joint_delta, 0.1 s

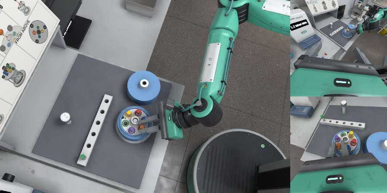R joints 70 23 -89 110 19 -74 -103, 621 31 81, 75 23 -61, 30 -95 0, 17. L joints 21 53 15 101 -73 87 -43, 560 427 268, 43 -80 -43, -88 -47 0, 110. Torso joints 691. Camera 629 253 909, 1 -36 -93, -97 -21 7

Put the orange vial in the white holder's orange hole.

R500500500500500501500510
